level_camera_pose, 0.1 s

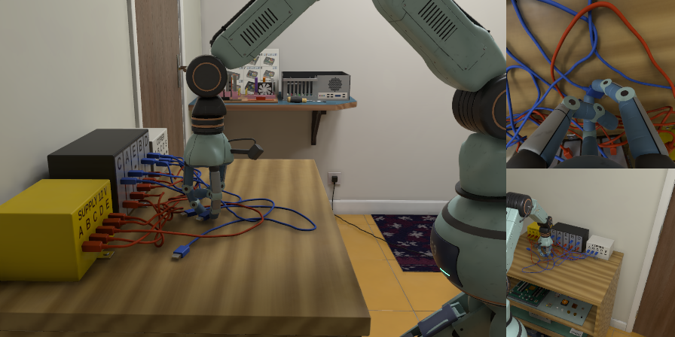R -85 319 879, 0 100 -1, -65 -1 -76, 22, tips 0 28 102, 13 3 148, -14 5 149. Base. Camera 1160, 0 26 96, 100 1 0
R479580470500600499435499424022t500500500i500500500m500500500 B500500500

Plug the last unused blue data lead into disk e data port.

R478573471499600498433498426008i486499494m514498495
